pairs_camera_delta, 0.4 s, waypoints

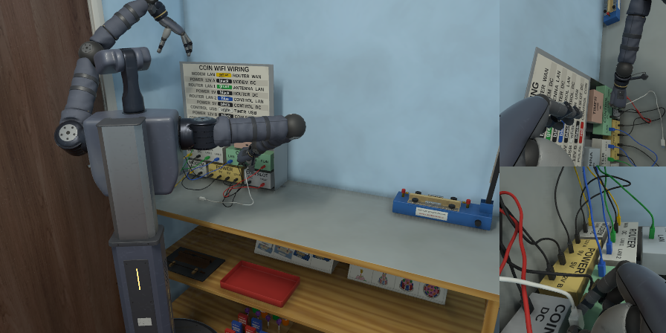R -1 -2 2028, 29 43 85, -92 -10 37, 4, tips 15 34 124, 16 61 125, 7 45 62, -10 43 56, -22 42 51. L -307 -467 1712, -13 87 48, -98 -6 -18, 96, tips 15 12 123, 21 -106 124, 4 -106 125, -13 -107 122, -28 -104 102. Base. Camera 1599, -3 -94 -35

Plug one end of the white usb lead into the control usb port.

R: position x=+3 y=-3 z=+7 rotation rx=+0.2 ry=-1.3 rz=-0.9 grip=-4 thumb thumb_x=+2 thumb_y=+12 thumb_z=-4 index index_x=+1 index_y=-10 index_z=-3 middle middle_x=+0 middle_y=-1 middle_z=+1 ring ring_x=+0 ring_y=+0 ring_z=+0 little little_x=+0 little_y=+0 little_z=+0 | L: position x=+0 y=+0 z=+0 thumb thumb_x=+0 thumb_y=+0 thumb_z=+0 index index_x=+0 index_y=+0 index_z=+0 middle middle_x=+0 middle_y=+0 middle_z=+0 | base forward=+0 left=+0 turn_left=+0.0
